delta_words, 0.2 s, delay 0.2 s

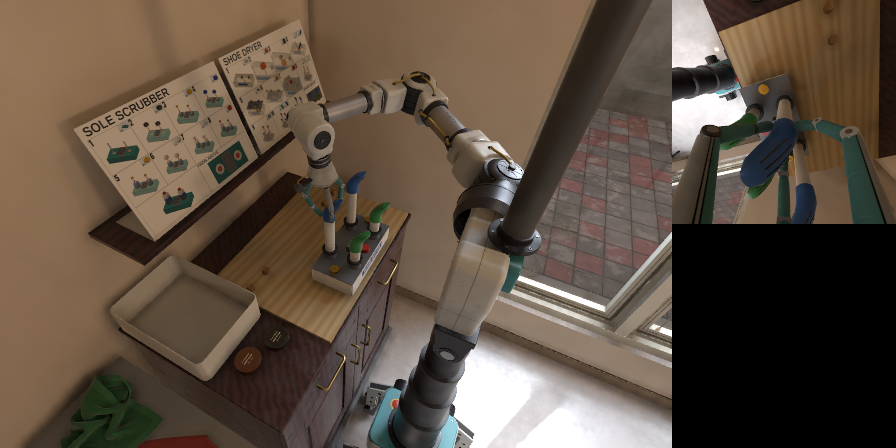R -20 754 823, 11 99 9, -26 -6 96, 36, tips 0 -25 198, 21 12 199, -20 11 199. Base. Camera 1019, 0 69 72, 100 0 0

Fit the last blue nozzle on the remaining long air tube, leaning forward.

R down 1 away 1 tipaway 0 open 10t500494500i506503500m493504500 B500500500
